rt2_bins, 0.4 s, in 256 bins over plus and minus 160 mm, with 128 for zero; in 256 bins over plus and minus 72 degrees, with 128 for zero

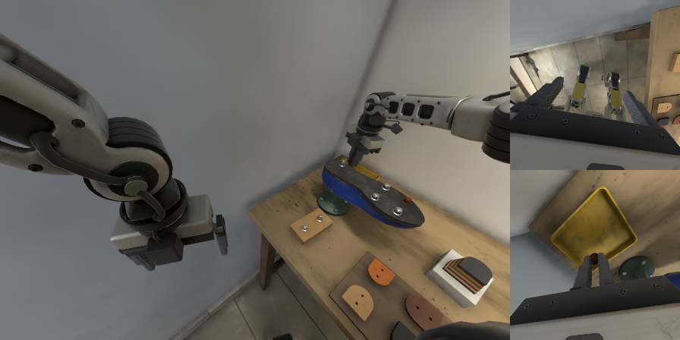R 530 -465 88, 0 0 -100, -100 2 0, 13. L 271 68 182, 0 0 -100, 0 -100 0, 110. Base. Camera 122 -18 492, 72 -15 -67, -21 -98 0

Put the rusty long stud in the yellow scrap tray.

0 128 128 114 128 128 128 255 128 128 128 128 128 128 0 128 128 128
